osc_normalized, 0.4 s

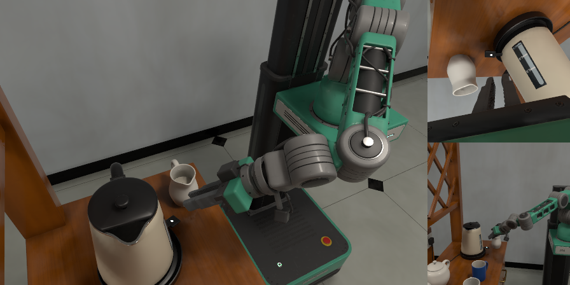R 205 -538 134, -47 -60 -65, 68 -71 16, 17. Camera 568 -686 663, -65 34 -68, 44 90 3

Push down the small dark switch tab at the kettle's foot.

[0.189, 0.178, 0.256, -0.004, -0.008, 0.127, -0.35]
